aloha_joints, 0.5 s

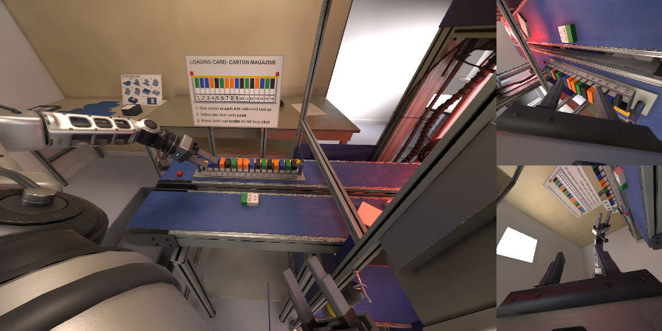R joints 17 45 -83 132 -104 -28 57, 252 43 1055, 47 84 26, -24 40 -88, 57. L joints 48 100 -72 98 148 -41 -22, 409 441 1018, 56 -51 -65, -4 77 -64, 56. Torso joints 487. Base. Head 36 38. Camera 110 51 1373, 64 46 -61, 59 -81 0
[0.845, 1.749, -1.251, 1.707, 2.587, -0.714, -0.378, 0.51, 0.302, 0.781, -1.454, 2.300, -1.807, -0.493, 0.988, 0.52, 0.487, 0.000, 0.000, 0.000, 0.628, 0.662]

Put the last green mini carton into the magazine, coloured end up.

[0.668, 1.751, -1.064, 1.916, 2.345, -0.639, 0.938, 0.51, 0.300, 0.781, -1.451, 2.303, -1.803, -0.491, 0.983, 0.52, 0.486, 0.000, 0.000, 0.000, 0.626, 0.662]
